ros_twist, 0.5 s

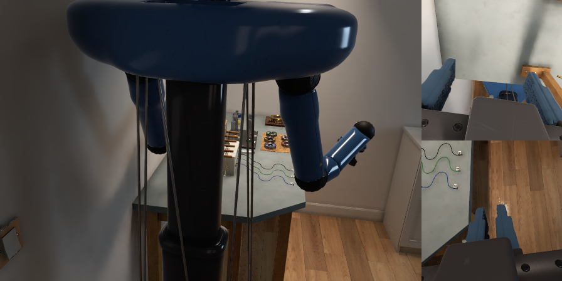R 605 -431 266, 71 14 -69, 20 -98 0, 15. L 572 285 217, 0 0 -100, 0 -100 0, 94. Base. Camera -935 -230 888, 90 21 -37, 24 -97 3

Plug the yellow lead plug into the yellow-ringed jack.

right_twist: {linear: {x: 0.000, y: 0.000, z: 0.000}, angular: {x: 0.00, y: 0.00, z: 0.00}}
right_gripper: {position: 0.015}
left_twist: {linear: {x: 0.000, y: 0.000, z: 0.001}, angular: {x: 0.00, y: 0.00, z: 0.00}}
left_gripper: {position: 0.094}
cmd_vel: {linear: {x: -0.022, y: -0.153}, angular: {z: 0.283}}
